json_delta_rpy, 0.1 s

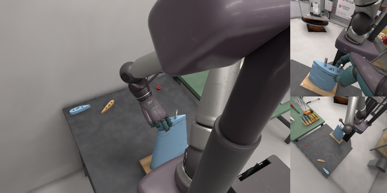R 307 -37 324, -3 -34 -94, -100 2 3, 21, tips 15 29 124, 23 65 125, 6 64 125, -10 43 56, -22 41 51. Base. Camera -148 334 1041, 60 -37 -71, -48 -87 4

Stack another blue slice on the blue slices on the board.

{"arm": {"grip": 0.06}}
